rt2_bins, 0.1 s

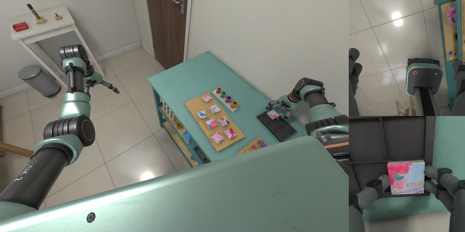R 370 -705 29, 0 1 -100, 97 23 0, 46, tips 0 -32 146, 12 31 147, -12 31 147. L 656 236 161, 0 0 -100, 0 -100 0, 126, tips 0 75 145, 12 -74 147, -12 -74 147. Base. Camera 119 -19 727, 48 -12 -87, -25 -97 0

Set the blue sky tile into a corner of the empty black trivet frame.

0 128 128 128 128 128 128 158 128 126 128 128 130 128 128 130 128 128 128 128 128 128 128 0 128 128 128 128 128 128 128 128 128 128 128 128
